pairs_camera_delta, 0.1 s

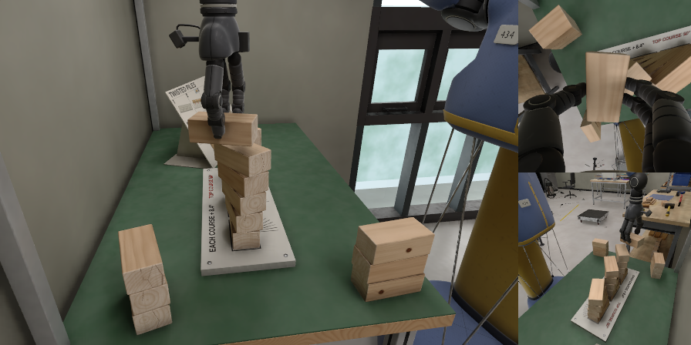R -66 -98 612, 0 90 43, 16 -43 89, 55, tips 0 -39 176, 15 39 178, -15 39 178. Base. Camera 486, 0 -90 -43

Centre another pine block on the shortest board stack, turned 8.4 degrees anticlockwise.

position x=-3 y=-24 z=+49 rotation rx=+0.1 ry=+6.1 rz=+2.3 grip=-15 thumb thumb_x=+0 thumb_y=+14 thumb_z=-4 index index_x=+0 index_y=-12 index_z=-3 middle middle_x=+0 middle_y=-11 middle_z=-2
